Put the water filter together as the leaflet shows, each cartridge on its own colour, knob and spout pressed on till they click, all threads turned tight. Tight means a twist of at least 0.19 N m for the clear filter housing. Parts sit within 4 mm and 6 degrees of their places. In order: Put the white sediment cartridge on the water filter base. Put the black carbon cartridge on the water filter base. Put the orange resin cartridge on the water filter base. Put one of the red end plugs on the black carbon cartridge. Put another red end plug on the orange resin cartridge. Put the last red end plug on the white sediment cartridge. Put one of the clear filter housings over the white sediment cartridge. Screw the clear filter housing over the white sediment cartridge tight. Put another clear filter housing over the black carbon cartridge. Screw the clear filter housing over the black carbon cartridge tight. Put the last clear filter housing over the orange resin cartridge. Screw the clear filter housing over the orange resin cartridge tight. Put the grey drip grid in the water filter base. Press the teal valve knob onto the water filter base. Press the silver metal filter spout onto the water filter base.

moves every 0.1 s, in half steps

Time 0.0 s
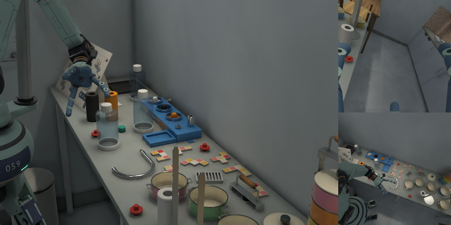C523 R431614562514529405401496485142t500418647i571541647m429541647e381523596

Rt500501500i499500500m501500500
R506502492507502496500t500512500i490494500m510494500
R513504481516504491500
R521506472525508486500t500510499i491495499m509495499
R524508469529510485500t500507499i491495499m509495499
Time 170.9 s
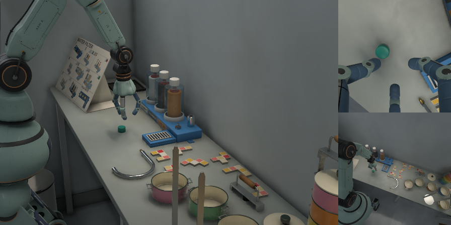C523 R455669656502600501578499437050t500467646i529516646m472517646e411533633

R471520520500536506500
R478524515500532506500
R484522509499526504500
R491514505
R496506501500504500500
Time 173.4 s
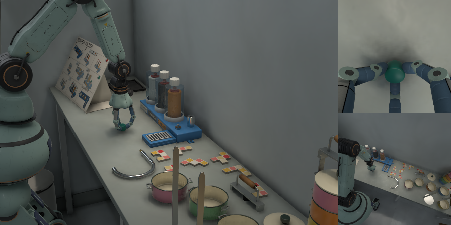C523 R450683659499600500562500421025t500480645i518511645m483510645e420542641

R513448496501510497500i469481477
R526444490505520494500t500525486
R540444481506528492500
R552448473506532492500
R563460467505532490500
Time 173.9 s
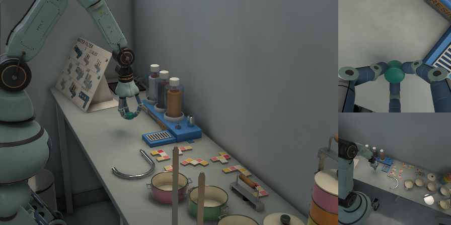C523 R461669655506600504542501409025t500479645i518511645m483510645e413534633

R568470464505532490500
R573478464503534491500
R578482467504534492500
R577486471503534497500
R577488471502534499500
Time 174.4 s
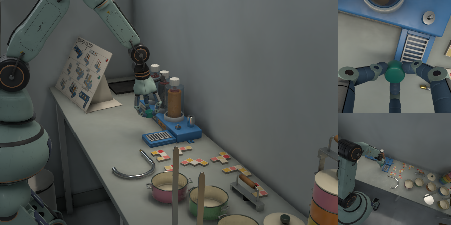C523 R481663646512599504512503401025t500479645i518511645m483510645e417535628

R574490470503534501500
R578492467503534503500
R576498470501534508500
R574502476499532511500
R568504497499532511500
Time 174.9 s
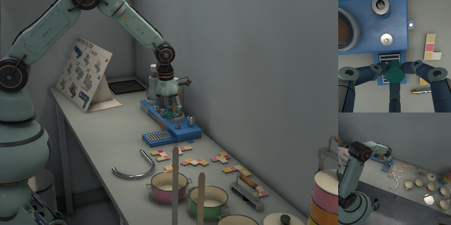C523 R500662639507600502483503402025t500479645i518511645m483510645e429545625

R555506520497530511500
R539512536497524511500
R523514541499518509500
R511510528499512504500
R503504510500504500500
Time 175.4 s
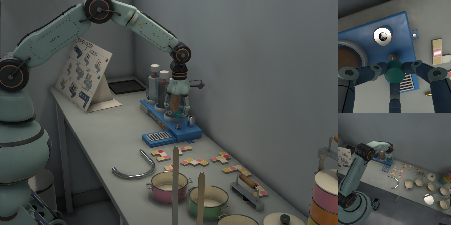C523 R509665647498600500463499407025t500479645i518511645m483510645e438557629

R498500501
hold
R500504500
R500520500502500499500
R498538501503500501500
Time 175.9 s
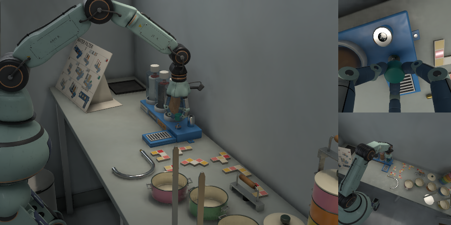C523 R509668647499600501463500407025t500479645i518511645m483510645e438557629

R498538501
R500532500
R500528500
R500528500
R500528500
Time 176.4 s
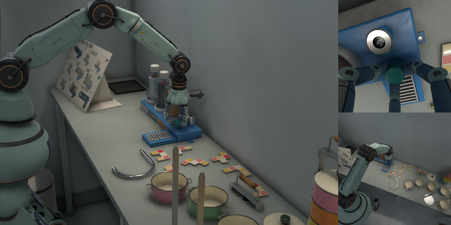C523 R509675647498600501463500407025t500479645i518511645m483510645e441562630

R500532500t500528483i466478472m534480473
R500532500t500531480i462478468m538478468
Rt500534477i460476463m540477463
Rm540477464
Rt500533478i460476464
R499524498
R499510498
